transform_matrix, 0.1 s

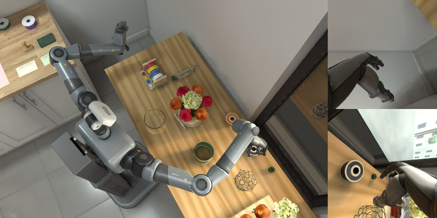R 567 -562 118, -40 -44 -80, 75 -66 -2, 37, tips 17 10 123, 27 83 125, 6 44 75, -13 40 67. L 541 558 135, -17 68 -71, -97 -26 -1, 84, tips 17 3 124, 28 -97 125, 6 -97 124, -13 -40 67. Base. Camera 42 -502 1558, 22 30 -93, 73 -68 -4
right matrix: 0.523 0.751 -0.402 0.567 0.610 -0.660 -0.439 -0.562 -0.595 -0.015 -0.803 0.118; gripper: 0.037; thumb: 0.017 0.010 0.123; index: 0.027 0.083 0.125; middle: 0.006 0.044 0.075; ring: -0.013 0.040 0.067
left matrix: 0.193 -0.966 -0.174 0.541 -0.686 -0.260 0.680 0.558 -0.701 -0.012 -0.713 0.135; gripper: 0.084; thumb: 0.017 0.003 0.124; index: 0.028 -0.097 0.125; middle: 0.006 -0.097 0.124; ring: -0.013 -0.040 0.067
base: 0.000 0.000 0.000

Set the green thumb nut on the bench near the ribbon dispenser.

right matrix: 0.536 0.754 -0.381 0.582 0.555 -0.654 -0.514 -0.608 -0.636 0.064 -0.769 0.092; gripper: 0.038; thumb: 0.017 0.009 0.123; index: 0.027 0.084 0.125; middle: 0.006 0.043 0.075
left matrix: 0.193 -0.966 -0.174 0.541 -0.686 -0.260 0.680 0.558 -0.702 -0.012 -0.713 0.135; index: 0.028 -0.097 0.124; ring: -0.013 -0.040 0.066
